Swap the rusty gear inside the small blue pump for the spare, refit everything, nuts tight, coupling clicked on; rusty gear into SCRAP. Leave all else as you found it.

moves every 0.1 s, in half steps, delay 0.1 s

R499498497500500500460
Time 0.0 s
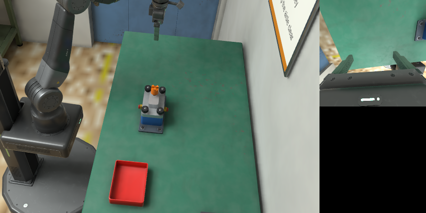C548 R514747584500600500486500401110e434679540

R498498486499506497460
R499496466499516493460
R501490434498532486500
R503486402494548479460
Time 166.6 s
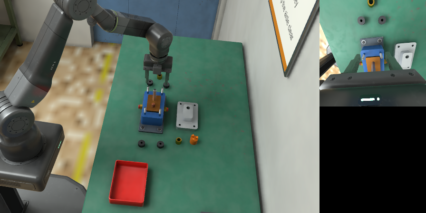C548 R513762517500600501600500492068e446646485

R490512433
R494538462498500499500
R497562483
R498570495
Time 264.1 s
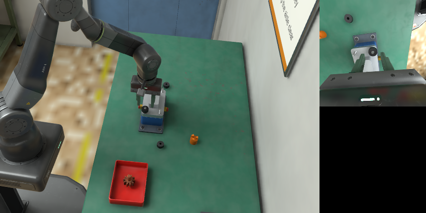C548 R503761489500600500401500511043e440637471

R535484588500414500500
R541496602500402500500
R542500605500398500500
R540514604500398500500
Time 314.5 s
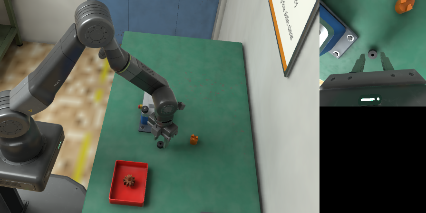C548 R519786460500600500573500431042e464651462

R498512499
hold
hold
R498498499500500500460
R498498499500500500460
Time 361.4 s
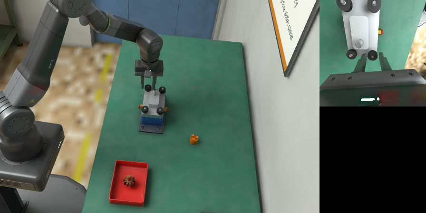C548 R505767517500600500401500487035e444645487

R499492497500392500500
R498494499500392500500
R498496499500390500500
R498498499500390500500
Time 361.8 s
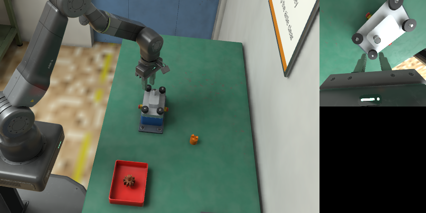C548 R505766517500600500443500418035e443645486

R499498497500392500500
R499498497500392500500
R498498499501390498500
R498500499501390498500
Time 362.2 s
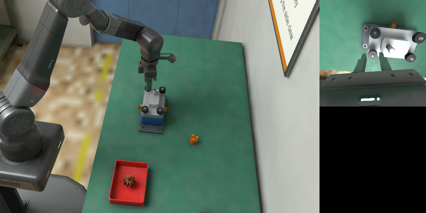C548 R505766517500600500521500402035e443645486

R498498499500390500500
R499498497500392500500
R499498497500392500500
R496498498498390499500
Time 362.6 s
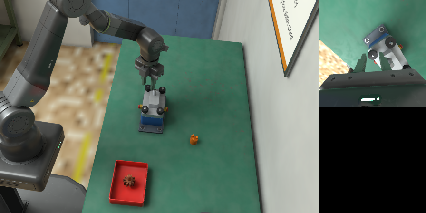C548 R505766517500600501586501449035e443645486

R496500498499390497500
R498500499501392498500
R499502497500392500500
R499506497500390500500
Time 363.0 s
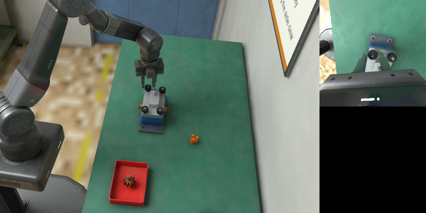C548 R505766517500600500596500529035e443645486

R498506499500390500500
R498504499500392500500
R498504499500392500500
R496504498501420498500
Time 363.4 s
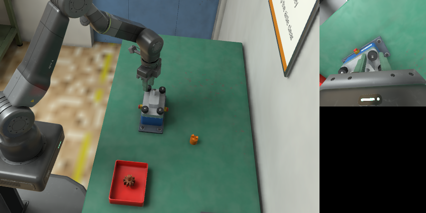C548 R505768517500600500544500590035e444646487

R496500498501464498500
R499498497500490500500
hold
hold
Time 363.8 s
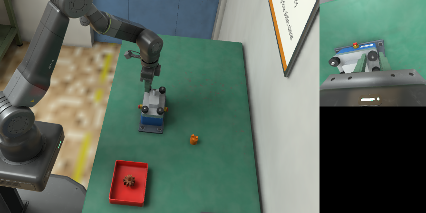C548 R505768517500600500518500598035e444646487

R496498498500502500466
hold
hold
hold
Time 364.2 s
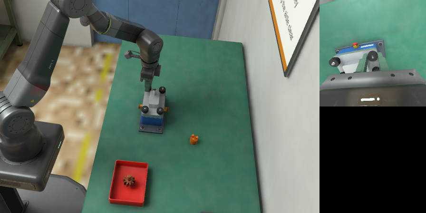C548 R505768517500600500519500598027e444646487

hold
R498498499500528500500
R498498499500572500500
R498498499500602500500
R498498499500608500500
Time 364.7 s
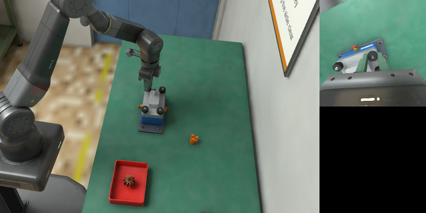C548 R505768517500600500543500590027e444646487

R498498499500608500500
R498498499500610500500
R498498499500610500500
R498498499500610500500
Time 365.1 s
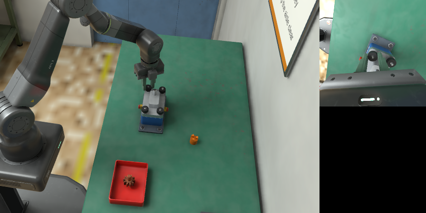C548 R505768517500600500595500530027e444646487

R498498499500610500500
R496498498500608500500
R496498498500608500500
R496498498500610500500
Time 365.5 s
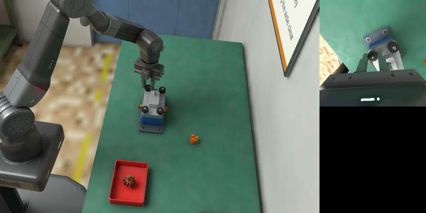C548 R505768517500600500587500450027e444646487

R496498498500610500500
R496498498502612501500
R496498498502610501500
R496498498500610500500
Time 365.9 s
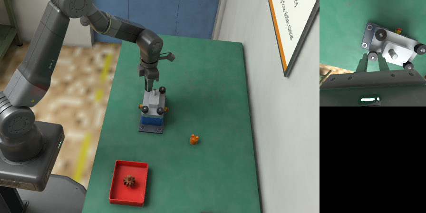C548 R505768517500600500522500402027e444646487

R496498498500610500500
R496498498502610501500
R496498498502610501500
R496498498500608500500
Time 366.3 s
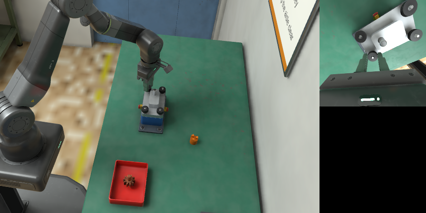C548 R505768517500600500443500418027e444646487

R498498499500608500500
R498498499500610500500
R498498499501610498500
R498498499501608498500
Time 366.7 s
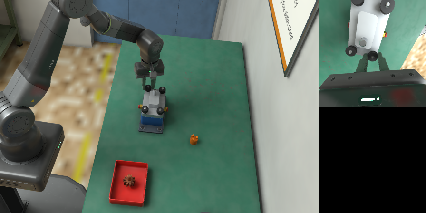C548 R505768517500600500401500486027e444646487

R498498499500580500500
R498498499500538500500
hold
hold
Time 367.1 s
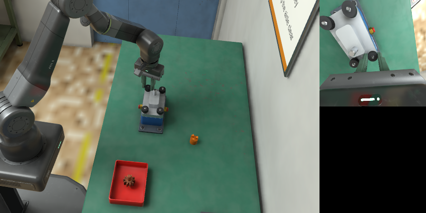C548 R505769517500600500409500541027e444646487

R498498499501500498510
R498498499501500498508
hold
hold
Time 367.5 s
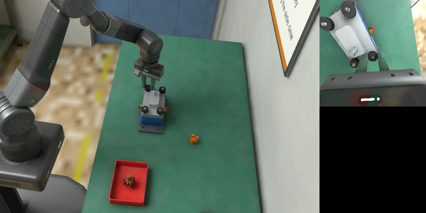C548 R505769517500600500409500542027e444646487

hold
hold
R496498498500498500500
R496496498500470500500
R498492499500428500500
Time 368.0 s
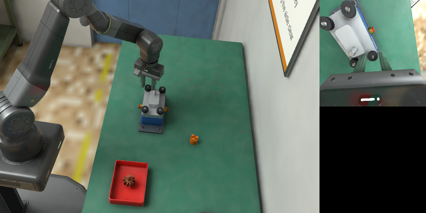C548 R505768517500600500409500541035e444646487

R499490497500400500500
R499490497500392500500
R499492497500390500500
R498492499500390500500
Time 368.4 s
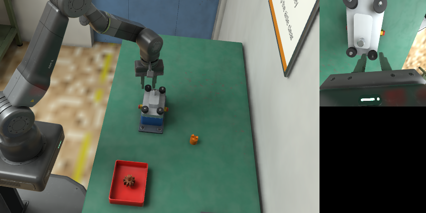C548 R505767517500600500403500477035e444645487

R498494499500392500500
R498496499500392500500
R498498499500390500500
R499498497500390500500
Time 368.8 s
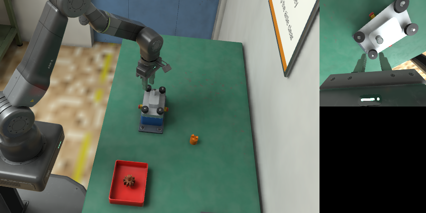C548 R505766517500600500451500413035e443645486

R497498496500392500500
R496498498500392500500
R498498499500390500500
R498500499501390498500
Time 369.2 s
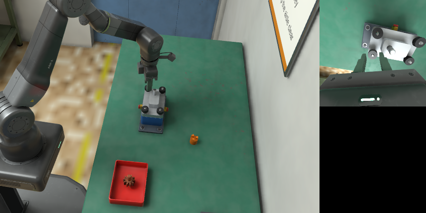C548 R505766517500600500531500405035e443645486

R499500497501392498500
R499498497500392500500
R498498499498390499500
R498498499498390499500
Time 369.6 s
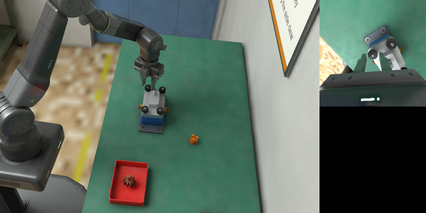C548 R505766517500600501591500458035e443645486

R496500498500390500500
R499504497500392500500
R499506497500392500500
R498504499500390500500
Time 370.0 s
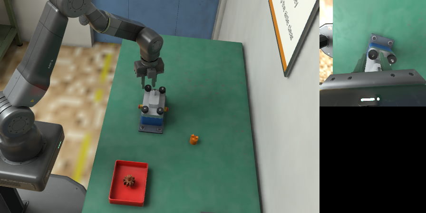C548 R505767517500600500592500538035e444645487

R498504499501390498500
R498506499501392498500
R496504498500420500500
R496500498500464500500
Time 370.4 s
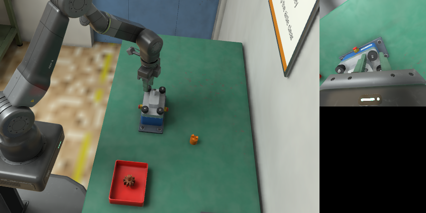C548 R505768517500600500535500594035e444646487

hold
hold
R499498497500500500465
hold
hold
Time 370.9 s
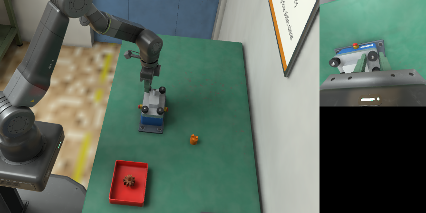C548 R505768517500600500519500598035e444646487

hold
hold
hold
R498498499500510500500
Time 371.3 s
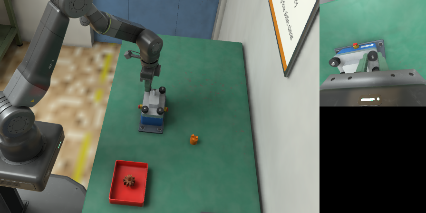C548 R505768517500600500519500598026e444646487

R498498499500550500500
R498498499500590500500
R499498497500606500500
R499498497500608500500
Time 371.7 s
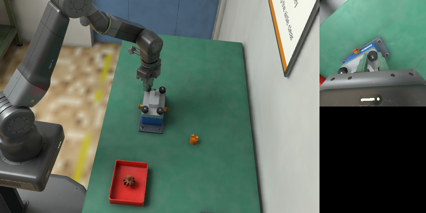C548 R505768517500600500561500579026e444646487

R499498497500610500500
R498498499500610500500
R498498499500610500500
R498498499500608500500
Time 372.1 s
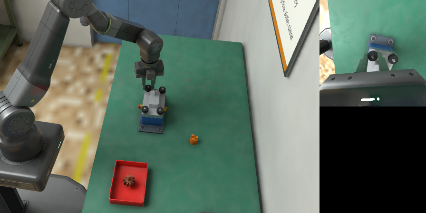C548 R505768517500600500600500509026e444646487

R499498497500608500500
R499498497501610498500
R498498499501610498500
R498498499500610500500
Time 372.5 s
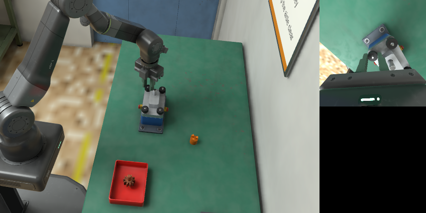C548 R505768517500600500575500434026e444646487

R498498499500610500500
R496498498500610500500
R498498499500610500500
R498498499502610501500
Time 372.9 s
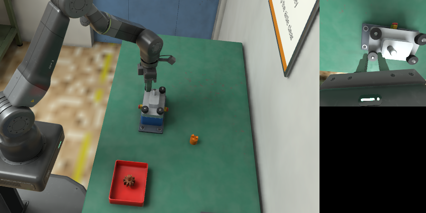C548 R505768517500600500502500400026e444646487

R498498499500610500500
R498498499500610500500
R498498499500608500500
R498498499500608500500
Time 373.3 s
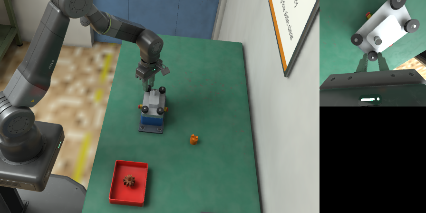C548 R505768517500600500428500431026e444646487

R498498499501610498500
R498498499501610498500
R498498499500610500500
R498498499500598500500
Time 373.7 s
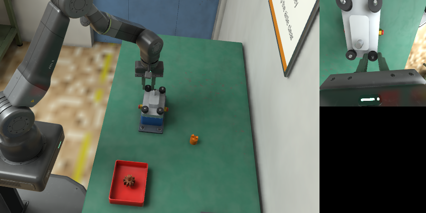C548 R505769517500600500400500506026e444646487

R498498499501558498500
R498498499501520498500
hold
hold
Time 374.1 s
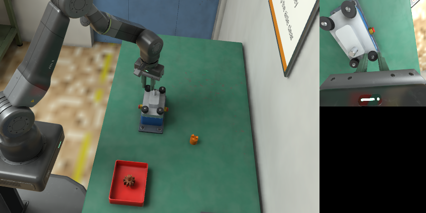C548 R505769517500600500409500541026e444646487

R498498499500500500510
R498498499500500500508
hold
hold
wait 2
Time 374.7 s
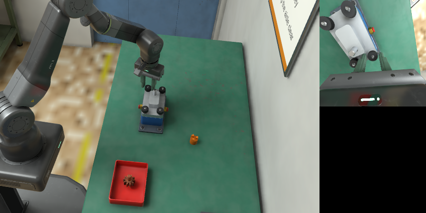C548 R505769517500600500409500541034e444646487

R499498497501490498500
R499494497501450498500
R496490498500410500500
R496490498500394500500
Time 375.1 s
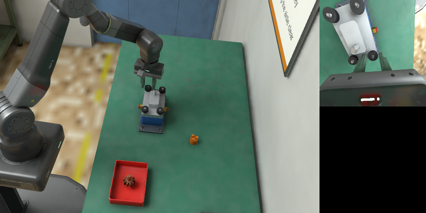C548 R505768517500600500401500517034e444646487

R498492499500392500500
R499492497500390500500
R499492497500390500500
R498494499500392500500
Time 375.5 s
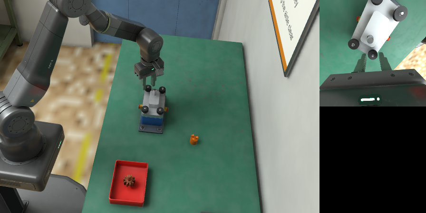C548 R505766517500600500421500439034e443645486

R498496499500392500500
R498498499500390500500
R499500497500390500500
R499500497500392500500
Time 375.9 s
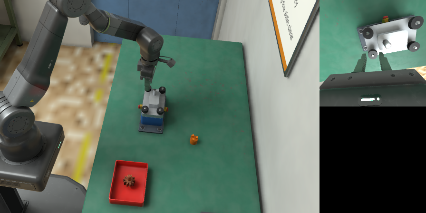C548 R505766517500600500490500400034e443645486

R498498499501392498500
R498498499501390498500
R496498498498390499500
R497498496498390499500
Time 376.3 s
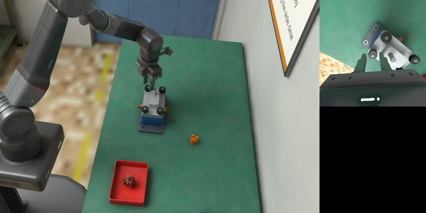C548 R505766517500600501567500425034e443645486

R498498499500390500500
R498498499500392500500
R498500499500392500500
R499502497500390500500
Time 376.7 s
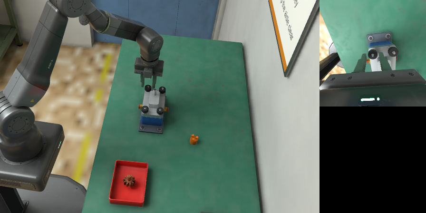C548 R505766517500600500600500498034e443645486

R499504497500390500500
R498506499500392500500
R498506499501392498500
R498506499501390498500
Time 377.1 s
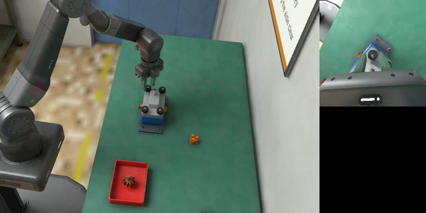C548 R505767517500600500569500572034e444646487

R497504496500400500500
R496502498500442500500
R498500499500482500500
hold
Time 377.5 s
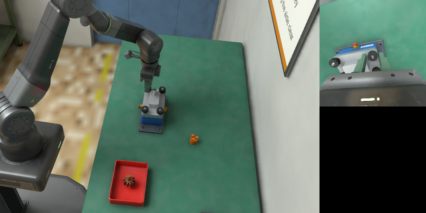C548 R505769517500600500519500598034e444646487

hold
R497498496500500500466
hold
hold
R498498499
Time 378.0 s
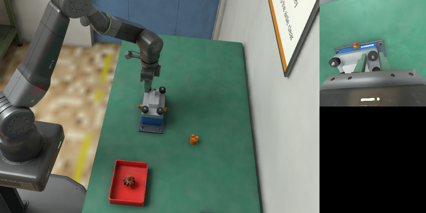C548 R505769517500600500519500598033e444646487

hold
hold
R498498499501510498500
R499496497501550498500
R499496497500590500500
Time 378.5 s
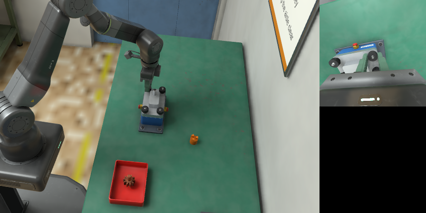C548 R505769517500600500522500598027e444646487

R499496497500606500500
R499496497500608500500
R499496497500610500500
R499496497500610500500
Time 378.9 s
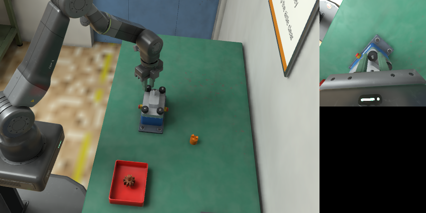C548 R505769517500600500582500558027e444646487

R499496497500608500500
R499496497500608500500
R497496496500610500500
R497496496501610498500
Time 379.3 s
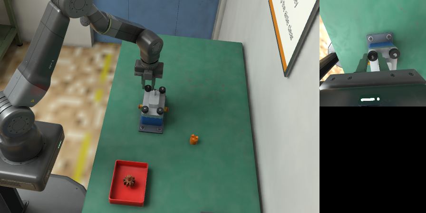C548 R505769517500600500598500479027e444646487

R497496496500610500500
R497496496500610500500
R497496496500612500500
R497496496500610500500
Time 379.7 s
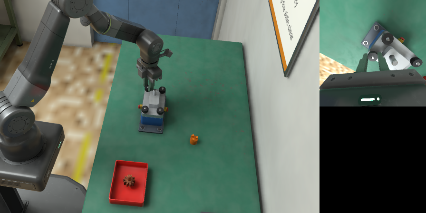C548 R505769517500600500551500414027e444646487

R496496498500610500500
R496496498500610500500
R496496498500610500500
R496498498500610500500
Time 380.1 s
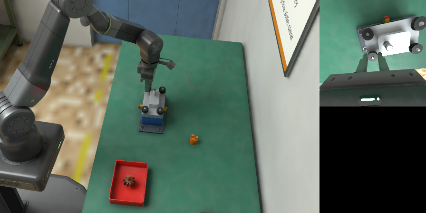C548 R505769517500600500471500404027e444646487

R496498498500608500500
R496498498500608500500
R496498498500610500500
R498498499500610500500
